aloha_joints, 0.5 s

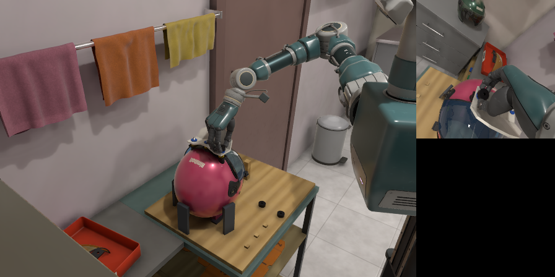R joints -26 102 11 117 115 -39 -38, 433 -271 1083, 1 0 -100, 58 81 1, 20, tips 15 29 124, 24 64 126, 7 65 125, -10 42 57, -21 41 51. Torso joints 821. Base. Camera 330 646 1639, 14 -86 -50, -99 -16 0
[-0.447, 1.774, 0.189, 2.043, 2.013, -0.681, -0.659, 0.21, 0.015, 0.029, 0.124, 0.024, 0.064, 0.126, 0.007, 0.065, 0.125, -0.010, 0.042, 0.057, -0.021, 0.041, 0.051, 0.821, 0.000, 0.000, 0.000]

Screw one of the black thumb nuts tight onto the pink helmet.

[-0.269, 1.951, -0.096, 2.232, 1.309, -0.435, 0.487, 0.06, 0.017, 0.043, 0.120, 0.023, 0.056, 0.124, 0.006, 0.060, 0.123, -0.010, 0.043, 0.056, -0.021, 0.041, 0.051, 0.821, 0.000, 0.000, 0.000]
